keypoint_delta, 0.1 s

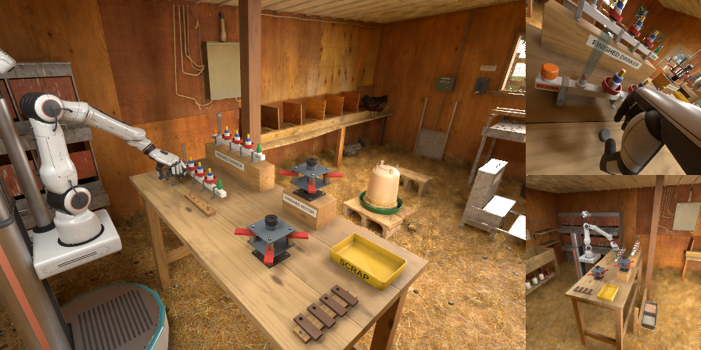R -479 629 1335, 5 100 1, 100 -5 8, 25, tips 23 34 154, 24 99 157, 9 62 106, -14 57 94, -31 56 84. Base. Camera 1522, 0 41 91, 100 0 0

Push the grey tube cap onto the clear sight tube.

R500508500495499498504499499t500500500i499500499m500500499r500499499l500500500 B500500500
